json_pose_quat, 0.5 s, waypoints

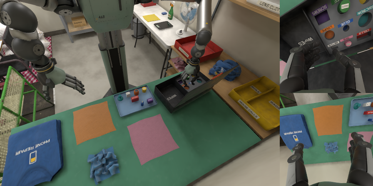R 515 -324 356, 0 0 -100, 0 100 0, 126, tips 0 -75 145, 23 74 147, 0 74 147, -23 74 147. L 514 416 142, 12 3 -99, 31 95 6, 34, tips 0 26 145, 23 -25 147, 0 -25 147, -23 -25 147. Base. Camera 955 -128 820, -55 21 -81, 35 94 0
{"right": {"position": [0.515, -0.324, 0.356], "rotation": [0.000, 0.001, -1.000, -0.001], "gripper": 0.126, "thumb": [0.000, -0.075, 0.145], "index": [0.023, 0.074, 0.147], "middle": [0.000, 0.074, 0.147], "ring": [-0.023, 0.074, 0.147]}, "left": {"position": [0.514, 0.416, 0.142], "rotation": [0.059, 0.159, 0.985, 0.023], "gripper": 0.034, "thumb": [0.000, 0.026, 0.145], "index": [0.023, -0.025, 0.147], "middle": [0.000, -0.025, 0.147], "ring": [-0.023, -0.025, 0.147]}, "base": [0.000, 0.000, 0.000]}

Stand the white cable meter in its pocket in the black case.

{"right": {"rotation": [0.000, 0.001, -1.000, -0.002]}, "left": {"position": [0.456, 0.253, 0.141], "rotation": [0.081, 0.421, 0.901, 0.063]}}
